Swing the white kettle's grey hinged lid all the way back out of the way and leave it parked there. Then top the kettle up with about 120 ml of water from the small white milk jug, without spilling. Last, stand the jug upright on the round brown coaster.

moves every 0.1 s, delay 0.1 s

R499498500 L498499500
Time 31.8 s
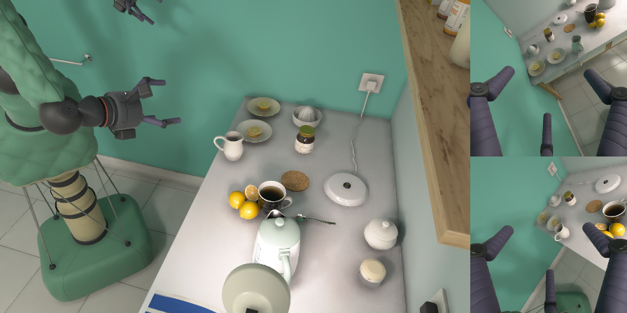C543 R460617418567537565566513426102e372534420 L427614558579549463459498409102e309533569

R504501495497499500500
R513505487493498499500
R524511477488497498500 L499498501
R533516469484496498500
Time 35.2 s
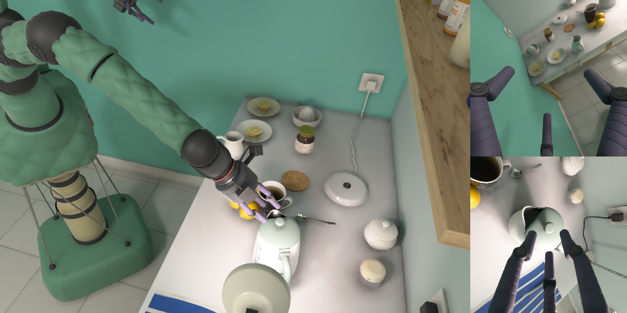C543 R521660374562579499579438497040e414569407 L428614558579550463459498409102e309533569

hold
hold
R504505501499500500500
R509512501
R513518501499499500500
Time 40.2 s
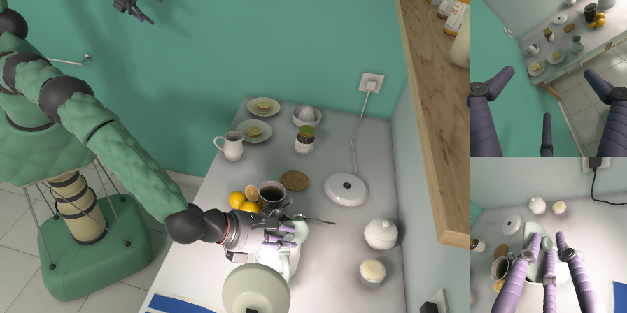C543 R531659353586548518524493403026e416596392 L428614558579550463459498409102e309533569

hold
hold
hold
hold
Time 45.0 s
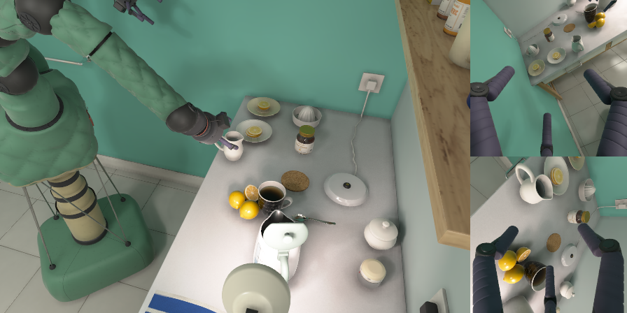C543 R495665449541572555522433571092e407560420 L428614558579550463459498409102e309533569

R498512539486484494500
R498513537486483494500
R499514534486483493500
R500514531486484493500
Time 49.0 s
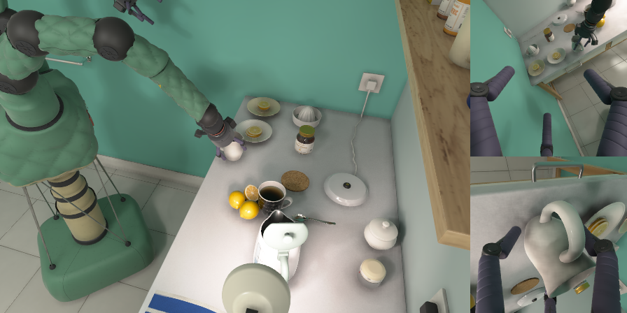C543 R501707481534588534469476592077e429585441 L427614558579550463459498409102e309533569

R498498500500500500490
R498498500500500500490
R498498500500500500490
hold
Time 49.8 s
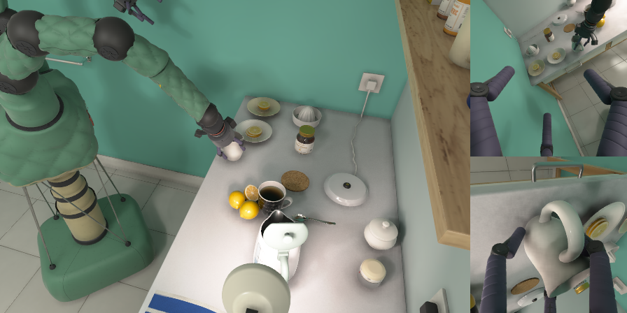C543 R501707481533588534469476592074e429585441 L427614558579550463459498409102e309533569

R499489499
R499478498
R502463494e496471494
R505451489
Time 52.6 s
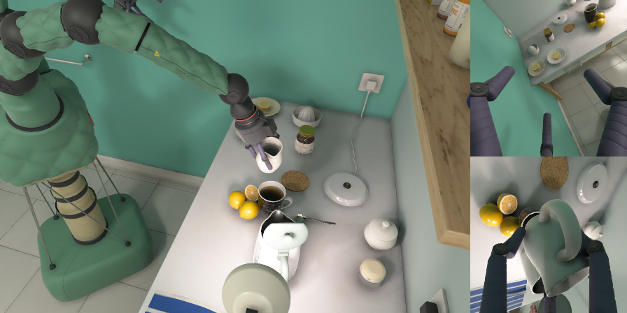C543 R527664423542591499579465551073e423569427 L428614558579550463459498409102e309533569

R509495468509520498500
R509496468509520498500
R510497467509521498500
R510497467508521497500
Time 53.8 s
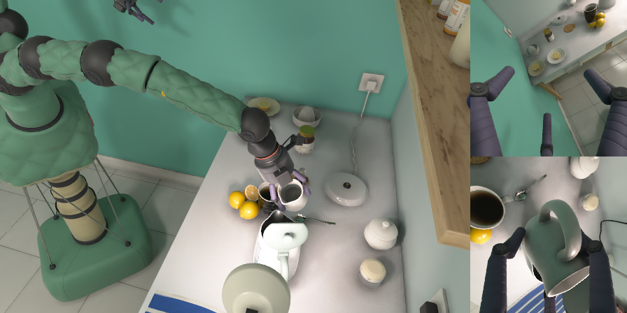C543 R539665388545589494587454480073e430588417 L428614558579550463459498409102e309533569

hold
hold
hold
hold
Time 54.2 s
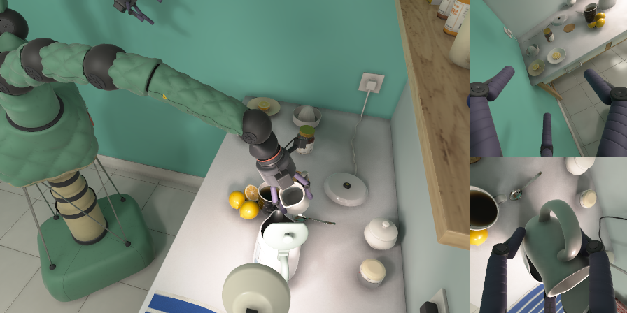C543 R540665387545589493586454478073e431590417 L427614558579550463459498409102e309533569

hold
hold
R498495501
hold
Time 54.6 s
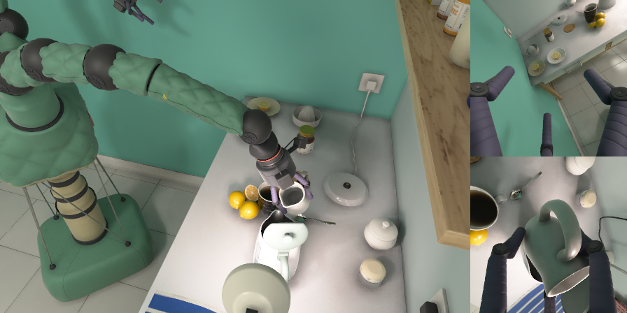C543 R540665387545589493586454478073e431590417 L428614558579550463459498409102e309533569

hold
hold
hold
hold
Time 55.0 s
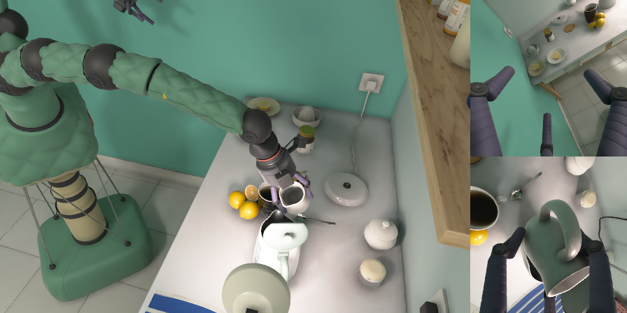C543 R540665387545589493586454478073e431590417 L428614558579550463459498409102e309533569

hold
hold
hold
R499499501504500497500
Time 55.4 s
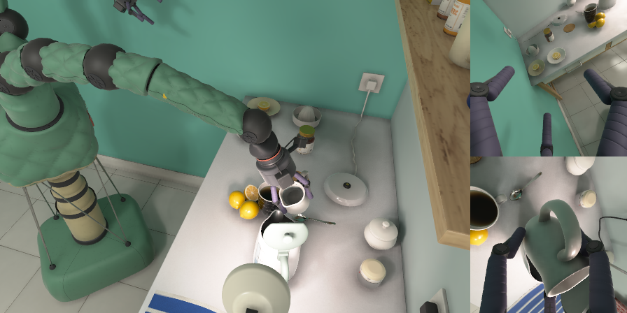C543 R540665387545589493586454478073e431590417 L428614558579550463459498409102e309533569

R500501501509500494500
R500502501512500492500
R501500501513500491500
R500499502512500491500
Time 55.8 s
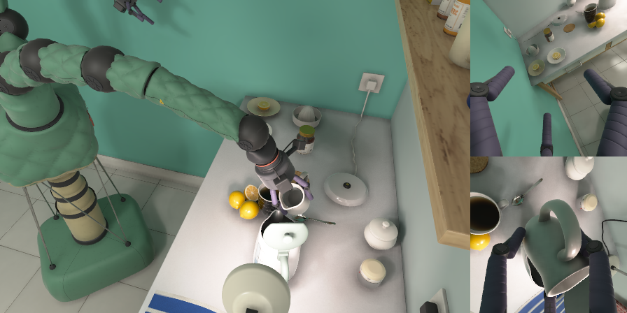C543 R541666387551586502583451474073e429590414 L428614558579550463459498409102e309533569

R499499502512500491500
R499498502511500492500
R499497501509500493500
R499496501508500494500
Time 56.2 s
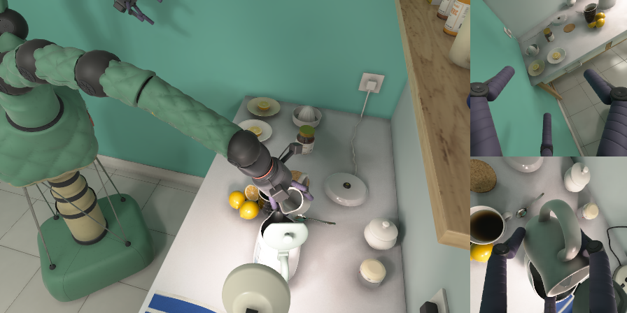C543 R541667387559579513578447466073e427591411 L427614558579550463459498409102e309533569

R498495501507500494500
R498493501508500494500
R499492501508500494500
R499492501508500495500
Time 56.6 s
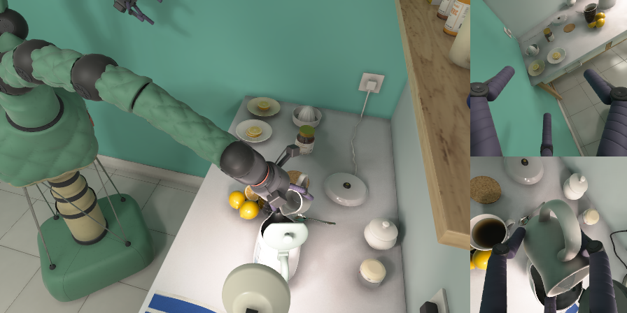C543 R541667388564574520575446462073e426592409 L428614558579550463459498409102e309533569

R499491501507500495500
R499490502507500494500
R499489502507500494500
R498490502508500494500
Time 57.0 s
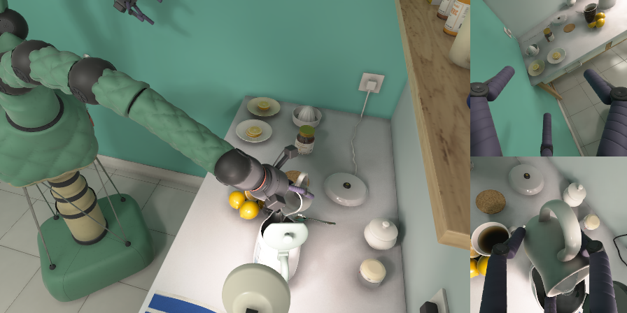C543 R542665388568568526572445457073e425593407 L428614558579550463459498409102e309533569

R498490501508500494500
R499490501508500494500
R499489501507500494500
R499490502507500495500
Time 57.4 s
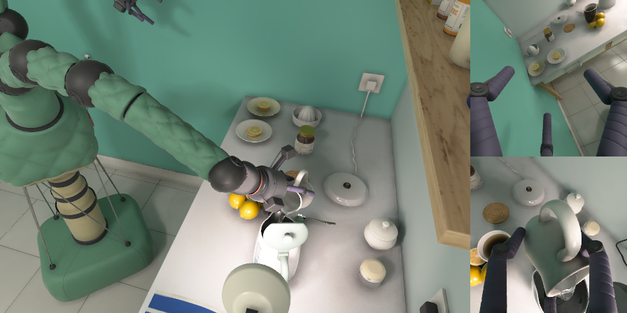C543 R542662388573560533567444451073e424594406 L428614558579550463459498409102e309533569

R499490502507500495500
R499489501506500495500
R499490501506500495500
R499490501505500496500
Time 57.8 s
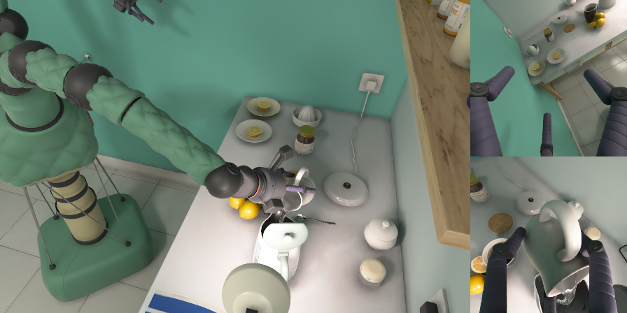C543 R542660389576553537564445447073e423595405 L428614558579550463459498409102e309533569

R499491502505500497500
R498492502504500497500
R498493502503500497500
R498493501503500497500
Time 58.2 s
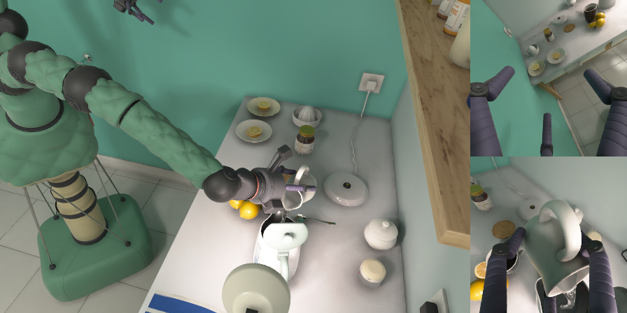C543 R543657389578548540562446444073e423596404 L428614558579550463459498409102e309533569

R499494501
R499495501
R499495501501500499500
R498496501
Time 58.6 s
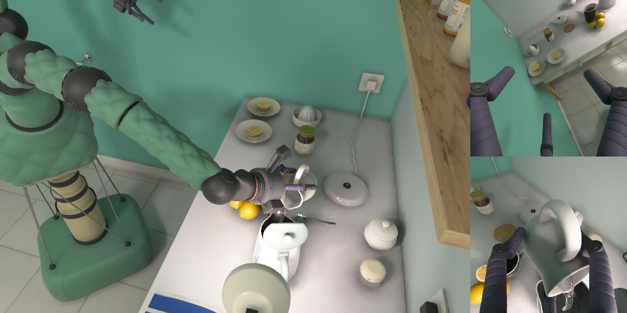C543 R543656389579545541561446442073e423596404 L428614558579550463459498409102e309533569

hold
hold
hold
R498496500498500502500
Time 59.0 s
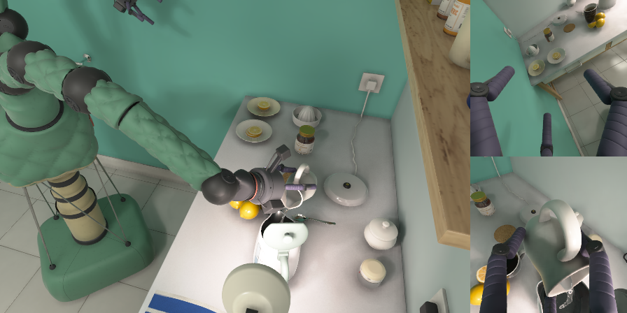C543 R543656389579544541561446442073e423596404 L428614558579550463459498409102e309533569

R497495500495500504500
R497495499491500506500
R496495499487500508500
R496495498485500510500
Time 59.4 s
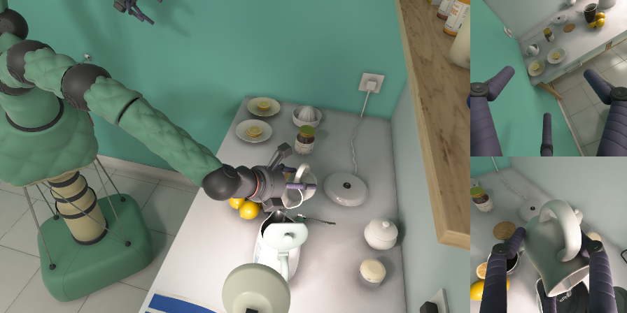C543 R542656389577550539563446445073e423594404 L428614558579550463459498409102e309533569

R496495497483500512500
R496496498483500512500
R497495498484500511500
R497495498486500510500
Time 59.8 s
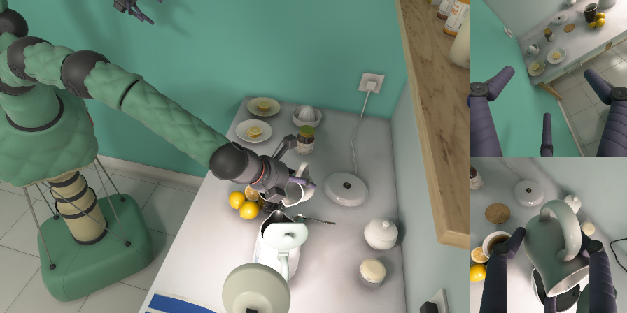C543 R542656388569566528571445455073e424588407 L428614558579550463459498409102e309533569

R498494498489500508500
R498495499493500505500
hold
hold
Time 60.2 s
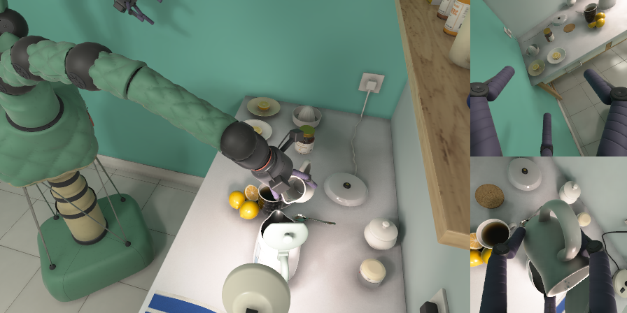C543 R541655387562577518576447463073e425586410 L428614558579550463459498409102e309533569

hold
hold
hold
hold
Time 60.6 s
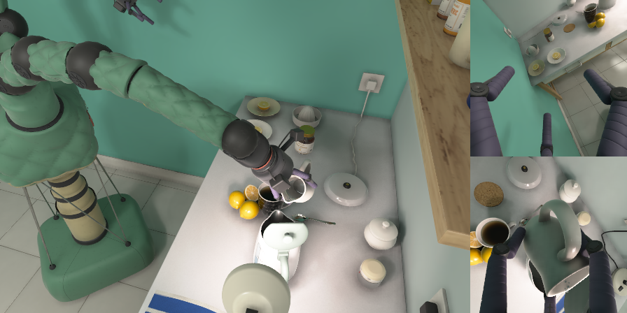C543 R541655387561577517577447464073e426586411 L427614558579550463459498409102e309533569

hold
hold
R498494511498497500500
R498491521496494502500
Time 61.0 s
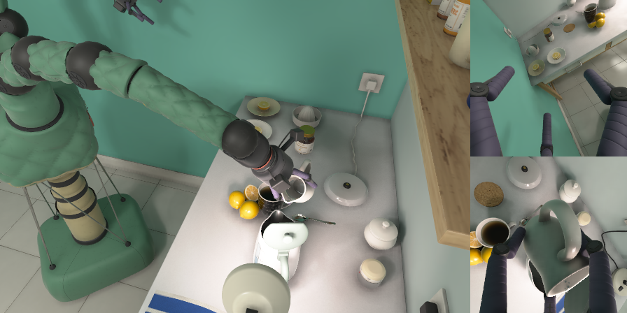C543 R541655387561577517577447464073e426586411 L428614558579550463459498409102e309533569

R499488531492491504500
R500488534489489507500
R502489534486488508500
R503492533484488508500
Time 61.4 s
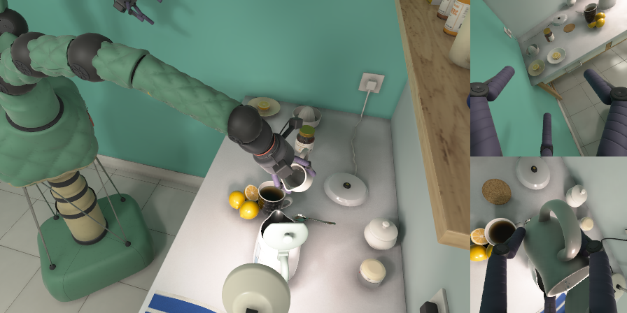C543 R541652396556581516582448475073e426582415 L427614558579550463459498409102e309533569

R504494531484488507500
R504494530483489507500
R503495530483489507500
R503496530482489506500
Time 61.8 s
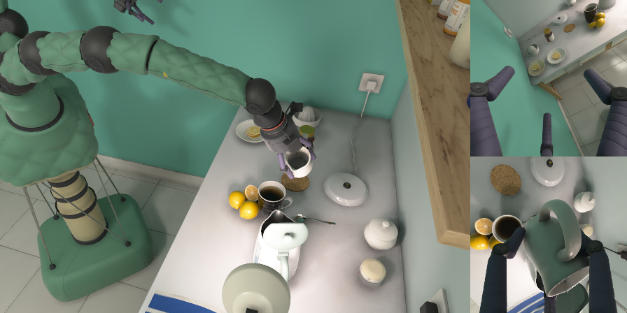C543 R543651408545589506589455500073e432582425 L428614558579550463459498409102e309533569

R503499530483488505500
R504499529483487504500
R504501529483487503500
R504503530483487503500
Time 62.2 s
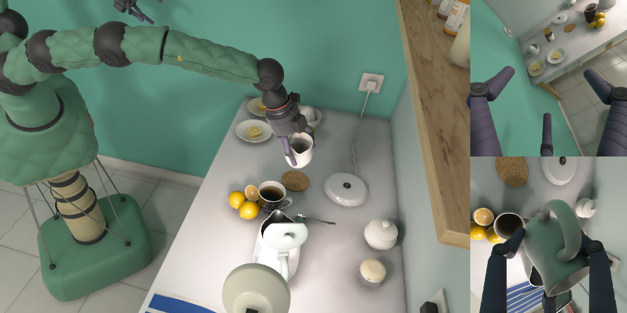C543 R545651417540592494590462520073e434583432 L428614558579550463459498409102e309533569

R503506531483486502500
R503509532484485501500
R503512532486484500500
R503515532488482499500
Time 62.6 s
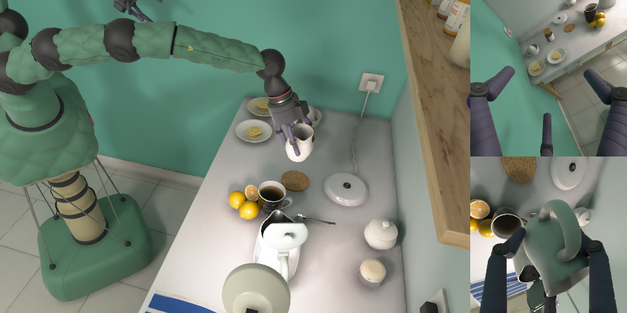C543 R547655429540590481585472545073e436585442 L428614558579550463459498409102e309533569

R504520532492481499500
R505526532496479500500
R506532529499479500500
R507540527500478500500
